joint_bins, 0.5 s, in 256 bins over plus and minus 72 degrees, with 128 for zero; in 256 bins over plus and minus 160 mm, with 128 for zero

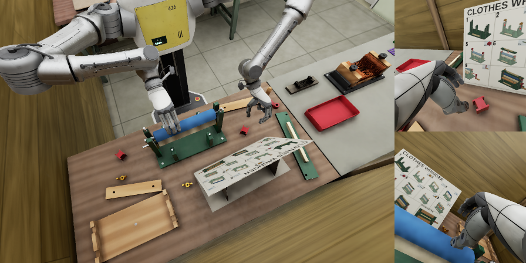R joints 97 61 -87 138 -143 87 -73, 549 -133 1064, 41 0 -91, 91 -1 41, 66, tips 12 10 134, 25 91 135, 7 92 136, -11 93 131. L joints 100 62 -120 119 -141 57 -30, 596 242 918, 24 -30 -92, -78 -63 0, 46, tips 13 -20 134, 26 -81 135, 7 -82 135, -11 -44 71. Torso joints 727. Base. Camera 914 -154 1687, -42 13 -90, 39 92 -5

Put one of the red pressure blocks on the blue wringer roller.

128 162 121 118 128 89 107 161 128 128 128 128 128 128 128 128 128 128 128 128 123 119 132 126 126 134 133 112 128 128 128 128 128 128 128 128 128 128 128 128 128 128 128 128
